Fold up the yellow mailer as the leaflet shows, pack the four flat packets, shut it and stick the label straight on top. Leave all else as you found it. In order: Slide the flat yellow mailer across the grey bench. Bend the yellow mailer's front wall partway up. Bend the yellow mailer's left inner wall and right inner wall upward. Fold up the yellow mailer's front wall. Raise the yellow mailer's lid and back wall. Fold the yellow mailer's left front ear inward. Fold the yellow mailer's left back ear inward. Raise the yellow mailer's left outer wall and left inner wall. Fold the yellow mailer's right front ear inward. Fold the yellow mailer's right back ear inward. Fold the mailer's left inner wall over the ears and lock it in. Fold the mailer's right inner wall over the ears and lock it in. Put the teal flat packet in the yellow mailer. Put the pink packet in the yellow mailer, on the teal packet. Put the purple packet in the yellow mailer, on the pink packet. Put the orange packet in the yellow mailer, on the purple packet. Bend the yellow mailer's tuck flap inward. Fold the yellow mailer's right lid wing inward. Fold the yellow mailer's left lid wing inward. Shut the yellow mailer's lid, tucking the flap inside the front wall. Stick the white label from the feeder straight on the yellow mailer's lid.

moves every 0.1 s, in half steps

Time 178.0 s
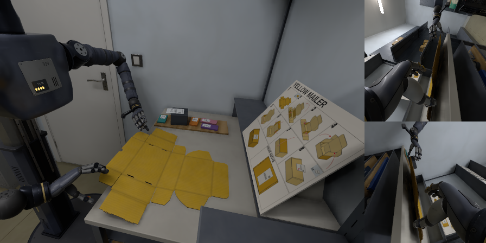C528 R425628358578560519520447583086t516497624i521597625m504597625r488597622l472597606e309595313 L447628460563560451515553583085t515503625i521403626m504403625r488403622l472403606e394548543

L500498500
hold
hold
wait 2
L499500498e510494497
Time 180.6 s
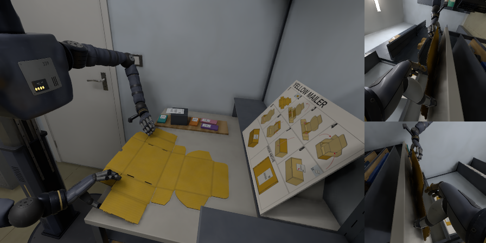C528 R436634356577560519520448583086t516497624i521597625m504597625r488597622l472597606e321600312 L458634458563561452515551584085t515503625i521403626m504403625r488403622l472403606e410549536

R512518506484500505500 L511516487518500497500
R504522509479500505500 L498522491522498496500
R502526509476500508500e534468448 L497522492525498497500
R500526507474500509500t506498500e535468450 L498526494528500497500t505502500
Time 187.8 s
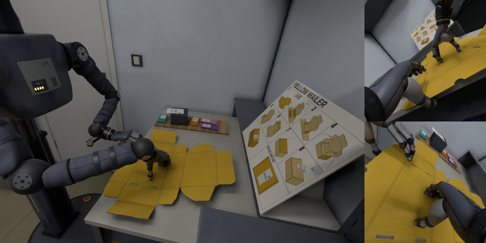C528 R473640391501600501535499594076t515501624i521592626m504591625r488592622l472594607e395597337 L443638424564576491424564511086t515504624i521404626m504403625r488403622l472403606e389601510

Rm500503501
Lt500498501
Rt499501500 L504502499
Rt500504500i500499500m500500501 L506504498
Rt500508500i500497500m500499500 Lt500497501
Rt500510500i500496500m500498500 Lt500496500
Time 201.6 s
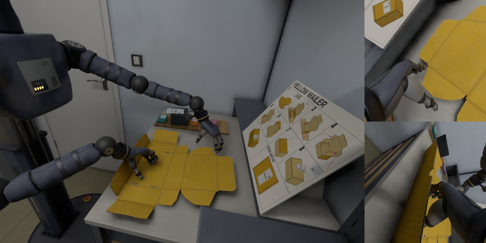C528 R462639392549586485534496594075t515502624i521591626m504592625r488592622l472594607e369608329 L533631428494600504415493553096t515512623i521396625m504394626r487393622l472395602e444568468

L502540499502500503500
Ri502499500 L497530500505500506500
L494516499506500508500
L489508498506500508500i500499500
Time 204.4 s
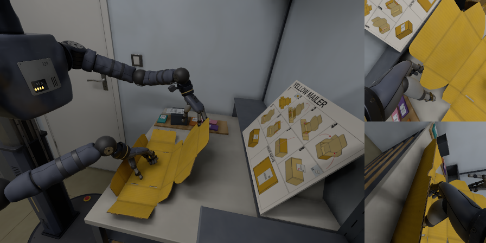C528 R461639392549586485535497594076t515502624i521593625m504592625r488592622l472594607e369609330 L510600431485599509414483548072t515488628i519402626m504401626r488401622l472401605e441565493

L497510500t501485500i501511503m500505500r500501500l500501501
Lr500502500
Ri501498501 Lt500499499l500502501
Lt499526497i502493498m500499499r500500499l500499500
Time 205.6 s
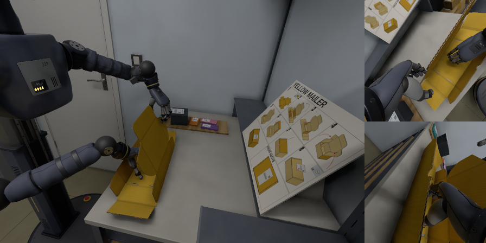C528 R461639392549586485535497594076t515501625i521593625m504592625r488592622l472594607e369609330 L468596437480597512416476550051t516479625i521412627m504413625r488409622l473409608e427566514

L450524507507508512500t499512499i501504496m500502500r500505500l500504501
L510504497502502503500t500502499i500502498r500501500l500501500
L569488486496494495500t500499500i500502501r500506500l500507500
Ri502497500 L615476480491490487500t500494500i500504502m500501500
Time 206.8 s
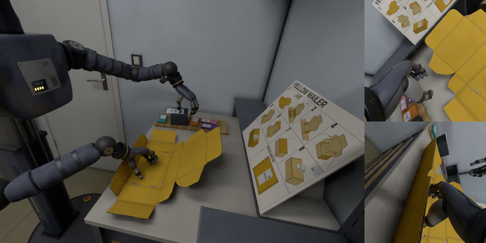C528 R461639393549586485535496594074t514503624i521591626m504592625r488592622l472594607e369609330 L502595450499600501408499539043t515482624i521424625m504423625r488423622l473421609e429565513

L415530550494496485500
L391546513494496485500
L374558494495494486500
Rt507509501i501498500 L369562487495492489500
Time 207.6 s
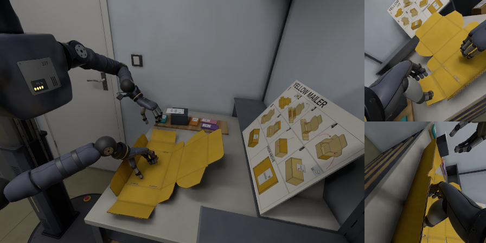C528 R461639393549586485535496594073t514503624i521591625m504592625r488592622l472594607e369609330 L459612451517598494407518531045t515483624i521423625m504423625r488423622l473421609e399565536

Rt507507501i501498500
hold
L504502499
Rt508507500
Ri501499500
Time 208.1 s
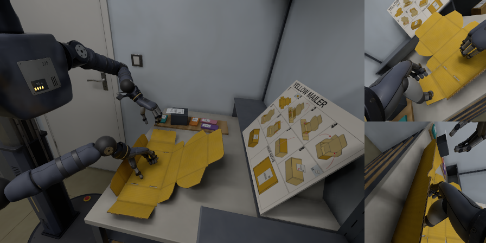C528 R461639393549586485535496594074t514503624i521591625m504592625r488592622l472594607e369609330 L459612451517598494406518531045t515483624i521423625m504423625r488423622l473421609e399564537

Rt508506500 Le493514498
Rt508506501 Le482532493
Ri501499501 Le475546489
Le470554482
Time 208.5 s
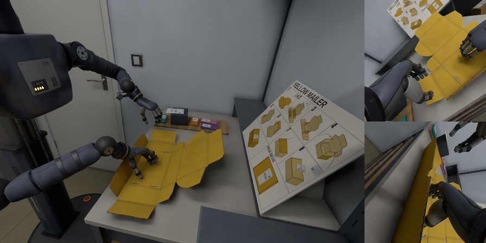C528 R461639393549586485535496594074t514503624i521591625m504592625r488592622l472594607e369609330 L459612451517598494406518531045t515483624i521423625m504423625r488423622l473421609e396570535

Rt508505501 Le466560478
Le464562472
Ri501500500 Le461566464
Le461568457
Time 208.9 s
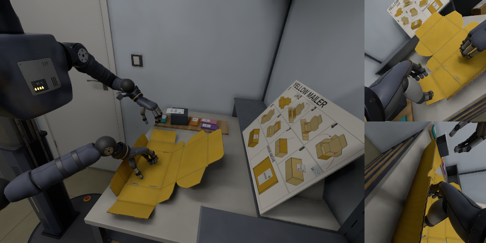C528 R461639393549586486535496594074t514503625i521591626m504592625r488592622l472594607e369609330 L459612451516598494406517531045t515483624i521423625m504423625r488423622l473421609e388584529

Le461570450
Rt508504500i502501500 Le459568441
Le460566432
Le463562426
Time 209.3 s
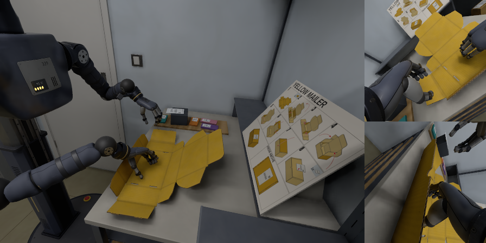C528 R461639393549586486535496594074t515503624i521591626m504592625r488592622l472594607e369609330 L459612451516598494406517531045t515483624i521423625m504423625r488423622l473421609e379598517

Le466558420
Rt508504501i501501500 Le469554414
Ri501502500 L504502499e473548409
Le475540405
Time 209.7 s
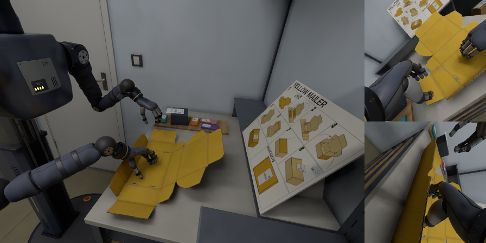C528 R461639393549586485535496594074t515503624i521591626m504592625r488592622l472594607e369609330 L459612451516598494406518531045t515483624i521423625m504423625r488423622l473421609e372610499

Le479532407
Le488520437
Ri501502499
hold
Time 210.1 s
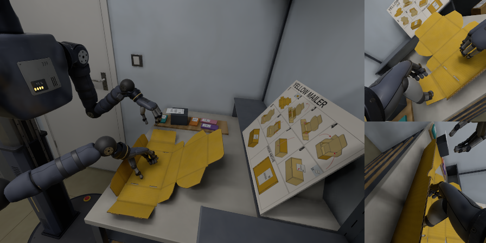C528 R461639392549586485535496594074t515503625i521592625m504592625r488592622l472594607e369609330 L459612451516598494406517531045t515483624i521423625m504423625r488423622l473421609e369615485

hold
Ri501502500
L496506495502500499500
Rt508503500 L471518484498496494500e445498503
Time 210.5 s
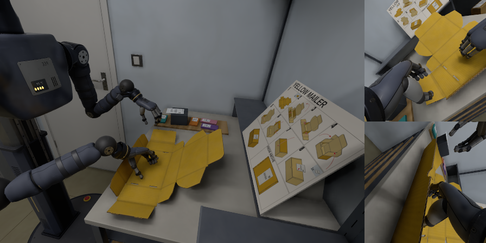C528 R461639393549586485535497594074t515503625i521592625m504592625r488592622l472594607e369609330 L459613450517598495407518531045t515483624i521423625m504423625r488423622l473421609e368615485

L447532472496494491500e406490514
L440542469497496490500e395480520
L451554474498498491500e409474525
L481574481e439482515
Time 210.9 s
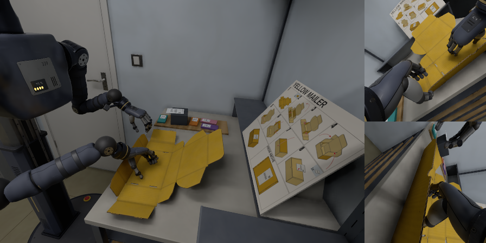C528 R461639392549586485535496594074t514503624i521592625m504592625r488592622l472594607e369609330 L447623444525597493407526527045t515483624i521423625m504423625r488423622l473421609e348611489

L510586490499498498500e472492503
Rt509503501 L529572496e502502496
L538546497e524508495
Ri501501501 L553512501e548514497
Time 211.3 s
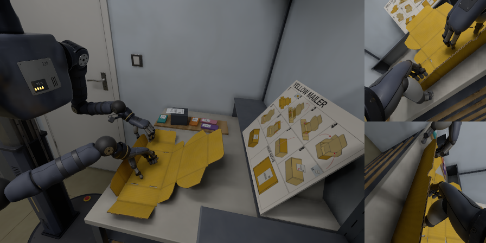C528 R461639393549586485535496594074t515503624i521592625m504592625r488592622l472594607e369609330 L453636443525597493407526526045t515483624i521423625m504423625r488423622l473421609e347611489

L564486500e568516497
L567476486501500502500e577518483
L562478467501502504500e579516472
L549482444501500504500e577510473
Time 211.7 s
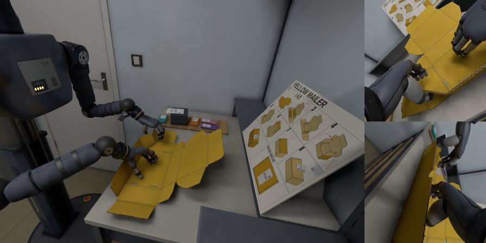C528 R461639393549586486535496594074t515503624i521591626m504592625r488592622l472594607e369609330 L464632440524597493407525527047t515485624i521423625m504423625r488423622l473421609e363614485

L532486429501500504500t500497500e566506471
Ri501502499 L510494423e548504477
L493500426500500500500t501497500e530502490
L471510437499500496500t501497500e500500500
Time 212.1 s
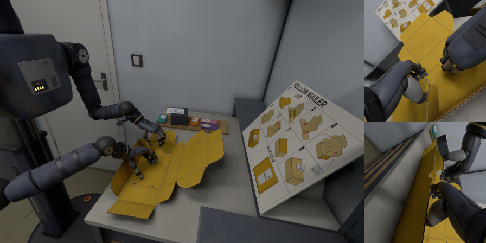C528 R461639393549586485535496594074t515503624i521592625m504592625r488592622l472594607e369609330 L466630423523597494407524527045t514483624i521423625m504423625r488423622l473421609e374615481

L459514451498500494500e478500504
L464514467498500494500e472502503
Rt509503501 Lt501500500
L521496515t501501500
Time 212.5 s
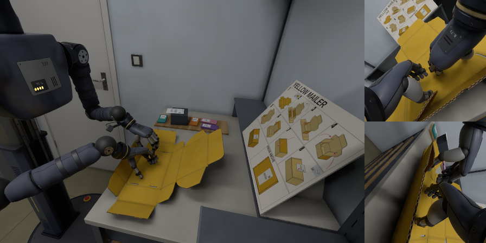C528 R461639393549586485535497594074t514503625i521592625m504592625r488592622l472594607e369609330 L460632417527596493408527527043t515481624i521423625m504423625r488423622l473421609e370616482

L547488540
Rt509502500 L547490560t501502500
L532496571t500502500
Rt509502500i501500500 L518500579
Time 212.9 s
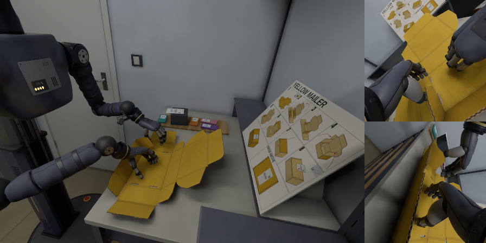C528 R461639393549586485535496594075t514503624i521592625m504592625r488592622l472594607e369609330 L468630431526596493408527527045t516483624i521423625m504423625r488423622l473421609e375613490

L518504586500500507500
Rt509501500 L540508595507504527500
L567506592515506544500
L592500561516504545500
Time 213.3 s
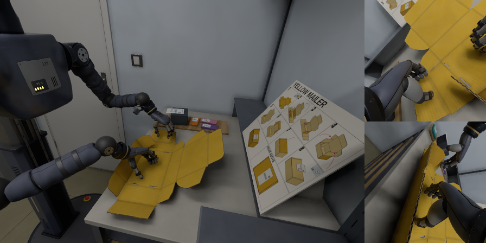C528 R462639393549586485535496594075t514502624i521592625m504592625r488592622l472594607e369609330 L477631451505600499405505530045t515483624i521423625m504423625r488423622l473421609e386605504

Ri501500501 L604496523511502539500
L602502497510500530500
Rt509503501 L588514485508500521500
L550526471
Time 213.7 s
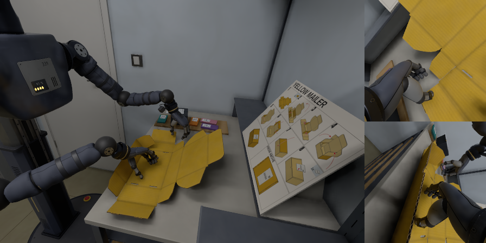C528 R461639393549586486534496594075t515502624i521592626m504592625r488592622l472594607e369609330 L496632450484599505406483531045t515483624i521423625m504423625r488423622l473421609e412598495

L515534459501500502500
L494530455
L487514462
L473486483500500500500
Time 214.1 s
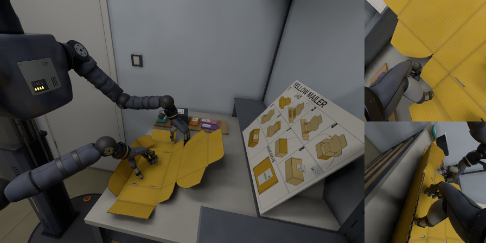C528 R461639393549586486535496594075t515502624i521592626m504592625r488592622l472594607e369609330 L494636442484599505406483530045t515483624i521423625m504423625r488423622l473421609e414600489

Ri501501499 L460462500
L458454496
L461458481
L464466457499500498500
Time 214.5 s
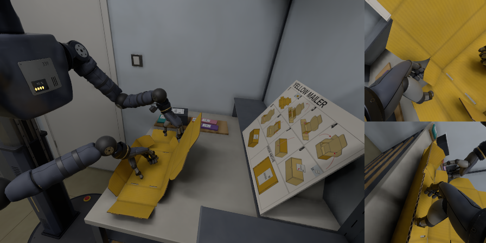C528 R462639393549586485535496594075t515502624i521592625m504592625r488592622l472594607e369609330 L485626440484599505406483530046t515483624i521423625m504423625r488423622l473421609e411601492

L468476436498500494500
L478490422497500492500
L490504418497502492500
Rt508503501 L506520426498502494500
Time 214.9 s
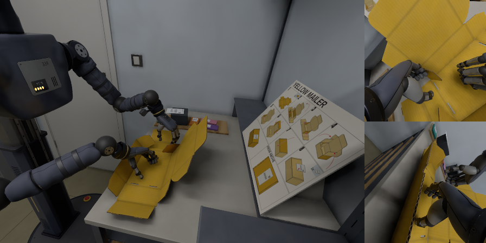C528 R461639393549586485535496594075t515502624i521592625m504592625r488592622l472594607e369609330 L481624426490599503405489531045t515483624i521423625m504423625r488423622l473421609e410603484

Ri501500501 L519534441498500494500
L528540457499500496500
Rt508502500 L525534474
L510512493499500498500
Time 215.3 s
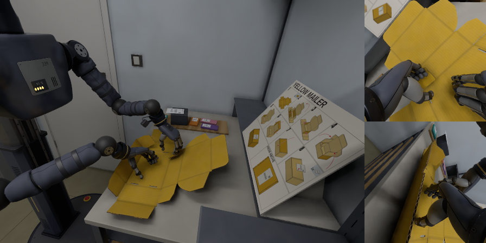C528 R461639393549586485535496594074t514503625i521592626m504592625r488592622l472594607e369609330 L485631416492600503405492531045t515483624i521424625m504423625r488423622l473421609e411604477

L494488512
Rt508502500 L481472531
L477468547i500499500
Rt508501501 L486474562
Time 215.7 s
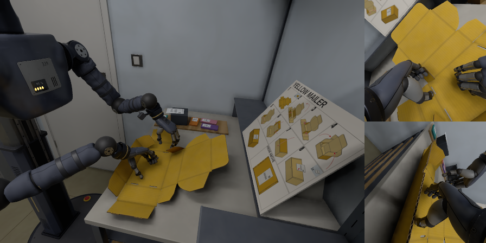C528 R461639393549586486535496594075t514502624i521592626m504592625r488592622l472594607e369609330 L481625424494600502405493531045t515483624i521424625m504423625r488423622l473421609e409604482

L499484573
Rt508502501 L510500575
L516508563
Ri501501499 L513508535e497490530
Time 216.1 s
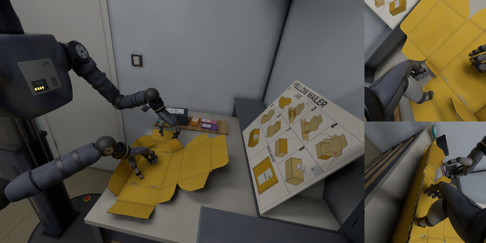C528 R461639393549586486535496594075t514502625i521591626m504592625r488592622l472594607e369609330 L482624439493600502405493531045t515483624i521423625m504423625r488423622l473421609e406603493

L507502510
hold
Rt508502500 L503502498
hold
Rt508501500
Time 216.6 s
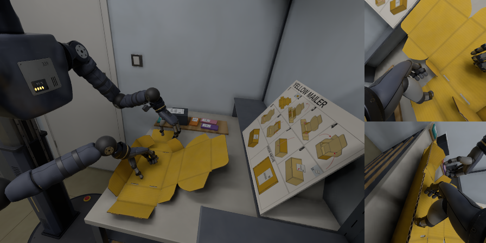C528 R461639393549586485535496594075t514502624i521592625m504592625r488592622l472594607e369609330 L482624439493600502405493531045t515483624i521423625m504423625r488423622l473421609e406602495

L500500503499504496500t500503500i500497500m500498500r500497500l500497500
Ri500500501 L489496523494514485500
L476490545487526472500t500505500i500495500m500495500r500495500l500495500
Ri500499501 L465484563482536461500t500504500i500496500m500495500r500496500l500496500
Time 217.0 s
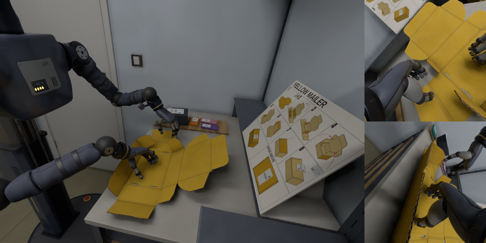C528 R461639393549586485535496594075t514502624i521592625m504592625r488592622l472594607e369609330 L480623444505600498409505541051t515486624i521420625m504420625r488419622l473417609e398601504

L461480568476542458500t500504500i500496500r500496500l500496500
L468482561476540463500t500505500i500495500m500495500r500495500
Ri501500500 L479484553475536469500t500501500i499500500m499500500r499500500l500498500
Rt509502501 L491494542478530477500t500506500i500494500m500494500r500494500l500495499
